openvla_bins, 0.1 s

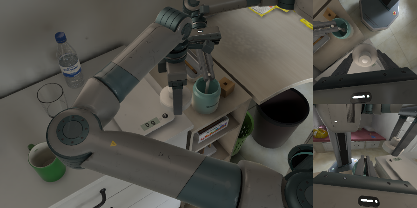R 169 -88 1021, 17 94 -29, -99 15 -8, 8. L 57 -20 938, 7 63 77, 7 77 -63, 92. Base. Camera 1661, -2 -61 -79

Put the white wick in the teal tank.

128 130 131 128 128 128 11 128 128 128 128 128 128 164 128 128 128
